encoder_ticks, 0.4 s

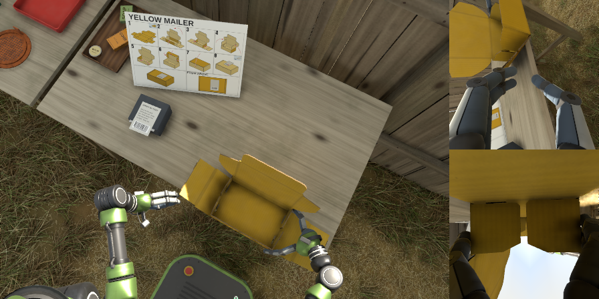R joints 13 -5 82 76 -56 156, 479 -99 896, 4 88 -47, -100 2 -5, 126, tips 0 -92 134, 12 88 138, -12 90 136. L joints 40 -16 105 23 -97 -85, 385 262 915, 54 -70 -46, -41 26 -87, 24, tips 0 21 145, 12 -20 147, -12 -20 147. Torso joints 749. Base. Camera 325 33 2179, 23 12 -96, 48 -88 0
2198,1989,2978,2912,1413,3818,126,0,-92,134,12,88,138,-12,90,136,2506,1870,3248,2304,946,1081,24,0,21,145,12,-20,147,-12,-20,147,749,0,0,2048

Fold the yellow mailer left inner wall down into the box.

2198,1988,2978,2913,1413,3816,126,0,-91,134,12,87,138,-12,90,137,2526,1901,3164,2396,984,1149,24,0,22,145,12,-20,147,-12,-20,147,749,0,0,2048
